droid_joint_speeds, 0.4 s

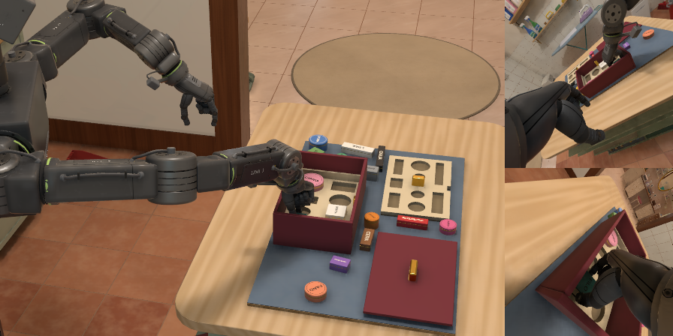R joints 88 5 -113 47 108 -44 -36, 658 -3 56, 14 -27 -95, 35 91 -21, 20, tips 13 17 105, 12 61 105, 6 37 53, -8 36 47, -18 35 43. L joints 99 67 -92 131 66 -70 57, 464 199 212, 0 0 -100, -98 22 0, 32, tips 13 -8 104, 12 -70 106, 5 -37 62, -9 -34 55, -18 -33 50. Torso joints 746. Base. Camera 364 -1503 1180, 11 83 -54, 99 -14 -2

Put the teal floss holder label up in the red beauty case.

[-0.03, 0.01, 0.02, -0.02, 0.00, 0.01, -0.03, 0.95, 0.000, 0.000, 0.000, 0.000, 0.000, 0.000, 0.000, 0.000, 0.000, 0.000, 0.000, 0.000, 0.000, 0.000, 0.000, 0.00, 0.00, 0.00, 0.00, 0.00, 0.00, 0.00, 0.60, 0.000, 0.000, 0.000, 0.000, 0.000, 0.000, 0.000, 0.000, 0.000, 0.000, 0.000, 0.000, 0.000, 0.000, 0.000, 0.000, 0.000, 0.000, 0.000]
